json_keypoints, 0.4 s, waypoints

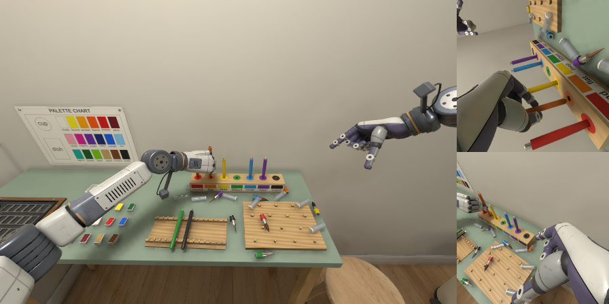R 588 -330 261, -26 56 -79, 95 31 -9, 72, tips 15 -12 123, 15 106 124, 6 44 74, -10 40 66, -21 39 60. L 724 79 121, 85 -18 -50, 21 98 0, 0, tips 15 -36 124, 16 -57 126, 7 -45 63, -10 -43 56, -22 -42 51. Base. Camera 139 1 557, 84 1 -55, 1 -100 0
{"right": {"points": [618.3, -397.4, 355.0, 544.1, -344.3, 264.6, 631.2, -316.0, 256.5], "thumb": [15.1, -12.3, 123.0], "index": [15.4, 105.5, 123.8], "middle": [6.1, 43.8, 74.1], "ring": [-9.7, 39.9, 66.2], "little": [-21.4, 39.1, 59.9]}, "left": {"points": [622.1, 100.6, 180.6, 725.9, 88.5, 120.7, 721.7, 69.0, 120.7], "thumb": [14.8, -36.4, 124.5], "index": [15.8, -57.5, 125.7], "middle": [6.8, -45.0, 62.8], "ring": [-10.4, -42.9, 55.7], "little": [-21.9, -41.5, 50.8]}, "base": [0.0, 0.0, 0.000]}

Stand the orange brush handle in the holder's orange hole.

{"right": {"points": [618.1, -397.6, 355.0, 543.9, -344.4, 264.6, 631.0, -316.1, 256.5], "thumb": [14.9, -12.0, 123.1], "index": [15.4, 105.7, 124.1], "middle": [6.0, 43.4, 74.7], "ring": [-9.8, 39.9, 66.1], "little": [-21.3, 39.1, 59.9]}, "left": {"points": [622.7, 103.0, 177.1, 726.4, 89.3, 117.4, 722.2, 69.8, 118.0], "thumb": [15.8, -48.5, 120.7], "index": [17.7, -45.6, 121.7], "middle": [6.8, -45.0, 62.7], "ring": [-10.6, -43.3, 55.4], "little": [-21.2, -40.8, 51.0]}, "base": [-0.2, 0.0, 0.000]}
